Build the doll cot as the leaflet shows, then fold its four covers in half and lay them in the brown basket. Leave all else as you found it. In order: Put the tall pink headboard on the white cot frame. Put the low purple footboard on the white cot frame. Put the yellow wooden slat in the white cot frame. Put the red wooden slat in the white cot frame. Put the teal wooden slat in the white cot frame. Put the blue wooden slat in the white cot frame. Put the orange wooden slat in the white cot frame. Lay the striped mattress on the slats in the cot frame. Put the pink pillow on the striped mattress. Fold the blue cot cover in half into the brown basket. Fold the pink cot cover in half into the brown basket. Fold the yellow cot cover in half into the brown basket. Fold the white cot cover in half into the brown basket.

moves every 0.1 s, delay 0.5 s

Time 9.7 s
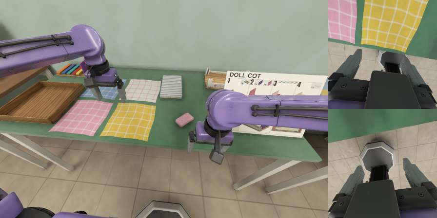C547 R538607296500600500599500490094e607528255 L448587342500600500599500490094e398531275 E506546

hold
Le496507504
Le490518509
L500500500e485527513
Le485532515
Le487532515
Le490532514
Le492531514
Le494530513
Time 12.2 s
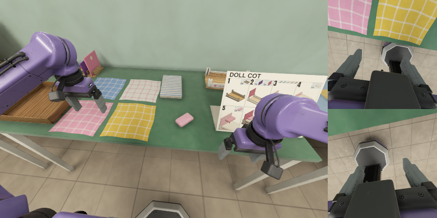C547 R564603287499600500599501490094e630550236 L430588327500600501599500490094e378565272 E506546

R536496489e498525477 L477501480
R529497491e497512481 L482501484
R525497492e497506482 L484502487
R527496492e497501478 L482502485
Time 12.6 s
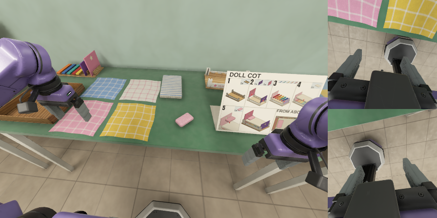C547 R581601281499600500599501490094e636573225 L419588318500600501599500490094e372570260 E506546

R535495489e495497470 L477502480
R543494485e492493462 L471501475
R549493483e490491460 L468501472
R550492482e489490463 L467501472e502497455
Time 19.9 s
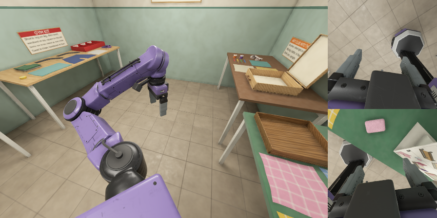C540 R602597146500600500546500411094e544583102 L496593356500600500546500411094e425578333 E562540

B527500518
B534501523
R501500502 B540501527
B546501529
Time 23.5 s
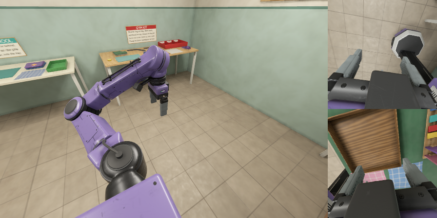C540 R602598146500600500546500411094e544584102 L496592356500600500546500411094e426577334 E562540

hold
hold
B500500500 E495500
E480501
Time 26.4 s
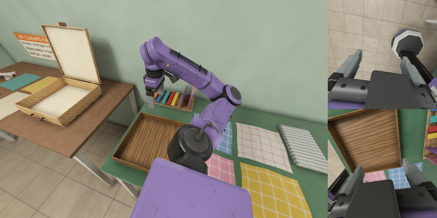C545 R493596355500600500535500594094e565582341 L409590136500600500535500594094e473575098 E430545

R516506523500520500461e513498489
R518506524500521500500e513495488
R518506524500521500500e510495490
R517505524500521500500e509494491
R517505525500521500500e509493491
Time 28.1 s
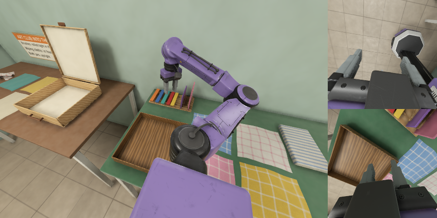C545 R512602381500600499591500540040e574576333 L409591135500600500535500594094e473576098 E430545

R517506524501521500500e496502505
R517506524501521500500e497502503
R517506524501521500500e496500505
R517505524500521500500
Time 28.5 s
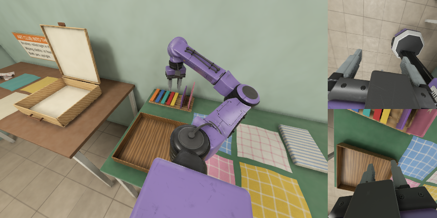C545 R518604390500600500599500516040e574575333 L409591135500600500535500594094e473576098 E430545

R516505523500520500500
R512504516500514500500
hold
hold
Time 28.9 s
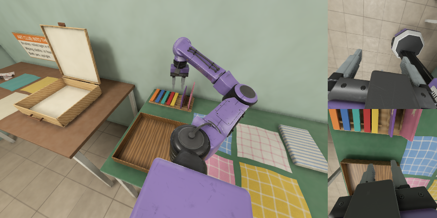C545 R524606398500600500600500491040e573576334 L409591135500600500535500594094e473575098 E430545

hold
hold
hold
R515509508
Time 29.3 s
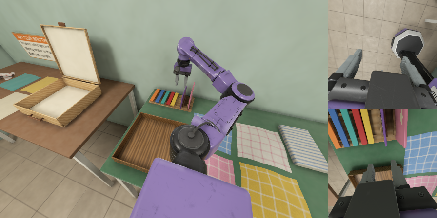C545 R529608405500600499595500470040e571575336 L409591135500600500535500594094e473576098 E430545

R530518515
R542525520501500499500
R546527521
R547527521e500516500
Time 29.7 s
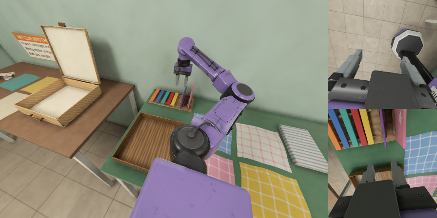C545 R529608405500600500595500469040e571575336 L409591135500600500535500594094e473576098 E430545

R544525519e498515502
R531517513e498511502
R516509507e498507502
hold
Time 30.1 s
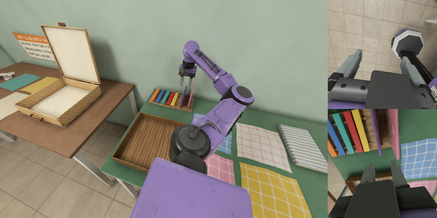C545 R539614410500600500595500469040e572578335 L409591135500600500535500594094e473576098 E430545

hold
hold
hold
R501509504500502500500
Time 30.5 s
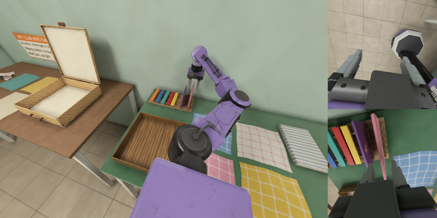C545 R552621416500600500595500470040e571582335 L409590135500600500535500594094e473575098 E430545

R501518507499503500500
R500524507499503500500
R499523505
R500520502
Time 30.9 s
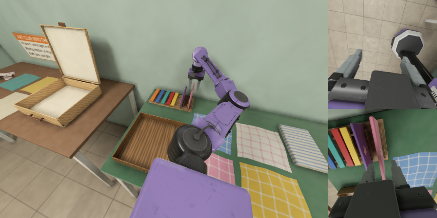C545 R553622416500600500595500470040e571584336 L409591135500600500535500594094e473576098 E430545

R501518500
R501512499
hold
hold
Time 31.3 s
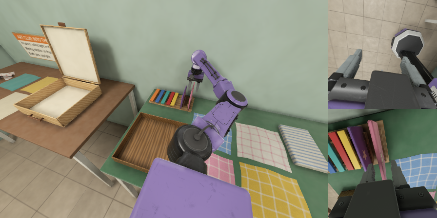C545 R553628418501600499594499467040e570585337 L409591135500600500535500594094e473576098 E430545

hold
hold
R500500500500500500460
hold
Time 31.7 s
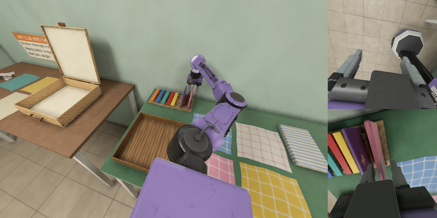C545 R553633418500600500594499467040e570586337 L409591135500600500535500594094e473576098 E430545

hold
hold
hold
hold
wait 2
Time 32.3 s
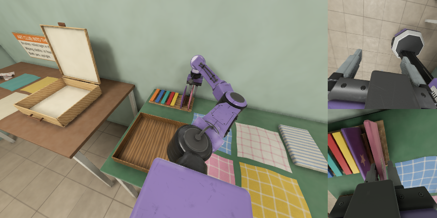C545 R553634418500600500594499467012e570586337 L409591135500600500535500594094e473576098 E430545

R500491500
R500482500
R500474500
R500471499e499494501
R500471499
R501472497
R504473487
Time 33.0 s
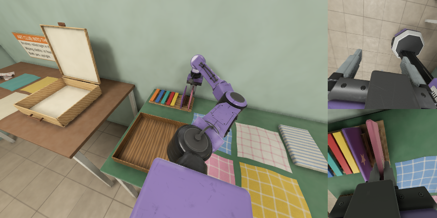C545 R553632418500600500594500466012e570586336 L409591135500600500535500594094e473576098 E430545

R507473475
R510473466501500501500
R511472462
R511473461e522489470
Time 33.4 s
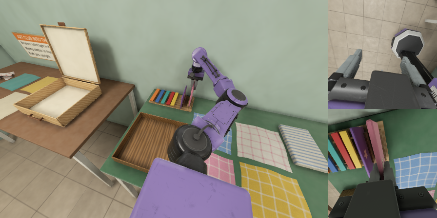C545 R553622418500600500594500466012e570583337 L409590135500600500535500594094e473575098 E430545

R510475463e519488471
R507482474
hold
R501497496
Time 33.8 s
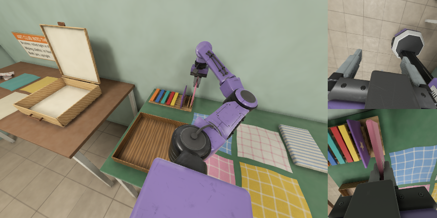C545 R555614411500600500594500467012e575580332 L409590135500600500535500594094e473575098 E430545

hold
hold
hold
E492502
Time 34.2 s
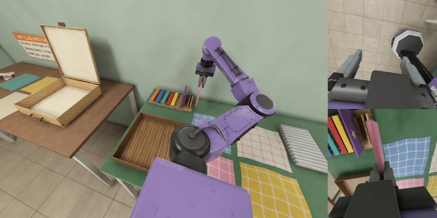C545 R558605399500600501594501466012e581577322 L409590135500600500535500594094e473575098 E430545

E472506
E448510
E437512
E447510
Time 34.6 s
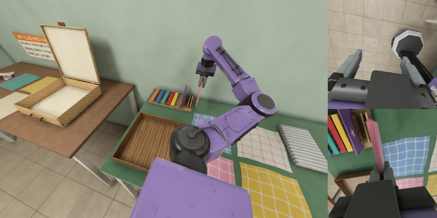C545 R559605398500600500594501467012e582576321 L409590135500600500535500594094e473575098 E430545

hold
hold
hold
hold
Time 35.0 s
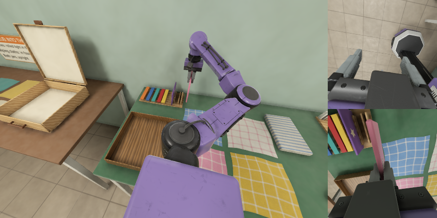C547 R536605404500600500598501479012e569575331 L422590124500600500522500598094e490575096 E422546

hold
hold
hold
B498500500
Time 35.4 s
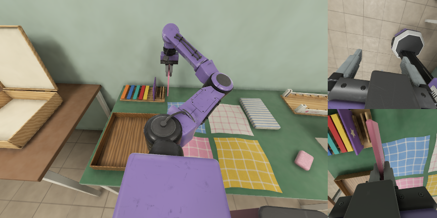C548 R510604408499600500600501493012e553575340 L438589114500600500508500600094e509574096 E414548

B494500500
B487500500
B480500501
B474500502
B468500502
B462500502
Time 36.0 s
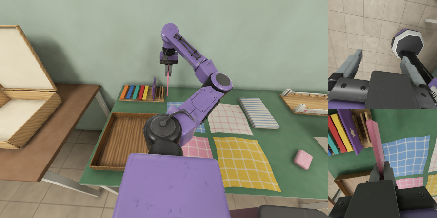C548 R510604408500600500600500494012e553575340 L438589114500600500508500600094e509574095 E414548

B456500502
B451500502
B446500502
B442500502
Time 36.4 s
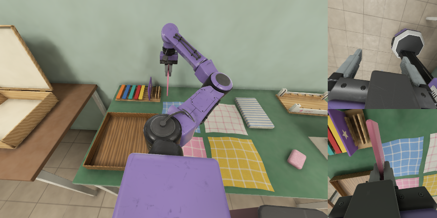C548 R509604408500600500600500494012e551575340 L438589114500600500508500600094e508574096 E414548

B438500502
B434500502
B431500502
B429500503
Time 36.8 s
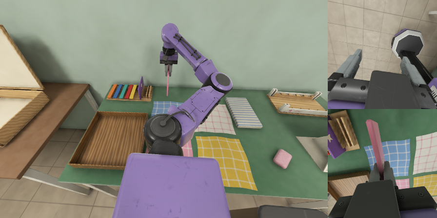C548 R510604408500600500600500494012e550575341 L438589114500600500508500600094e507574096 E414548

B428500503
B426500503
B425500502
B426500502
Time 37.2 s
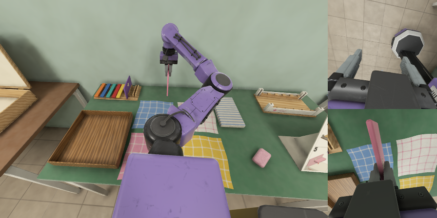C548 R510604408500600500600500494012e549575341 L438589114500600500508500600094e506574096 E414548

B427500503
B428500503
B429500503
B432500502
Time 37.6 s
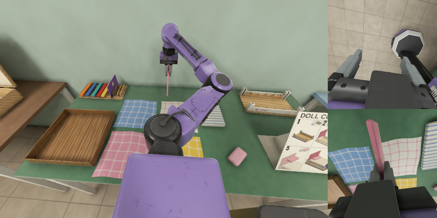C548 R510604408500600500600500494012e549575341 L438589114500600500508500600094e505574096 E414548

B435500502
B438500502
B442500502
B447500502
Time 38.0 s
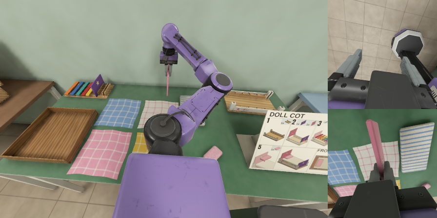C548 R509604408499600500600501494012e549575341 L438589114500600500508500600094e505574096 E414548

B452500502
B457500502
B463500501
B469500501
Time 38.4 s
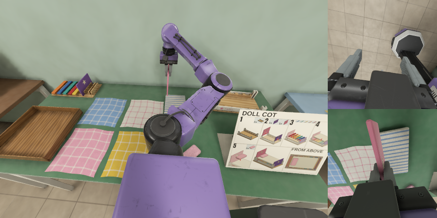C548 R509604408499600500600501494012e549575341 L438589114500600500508500600094e506574096 E414548

B475500501
B481500500
B488500500
B494500499
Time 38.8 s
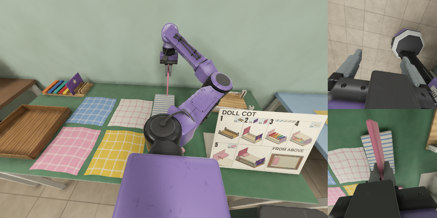C548 R509604408499600500600501494012e550575341 L438589114500600500508500600094e507574096 E414548

hold
hold
hold
hold
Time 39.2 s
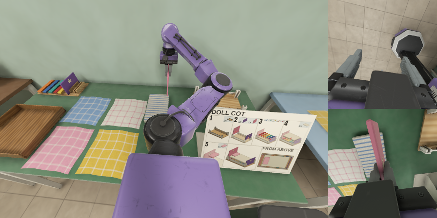C548 R509604408499600500600501494012e552575340 L438589114500600500508500600094e508574096 E414548

hold
hold
hold
hold
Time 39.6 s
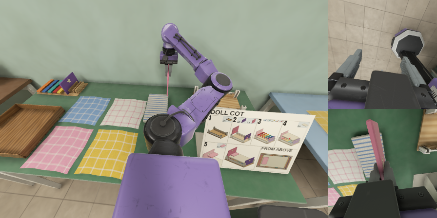C548 R509604408500600500600501494012e553575340 L438589114500600500508500600094e509574095 E414548

R500495500e500496500 L500496500e500496500
R500488500e500488500 L500488500e500488500
R500479500e500479500 L500479500e500480500
R500473500e500474500 L500473500e500474500
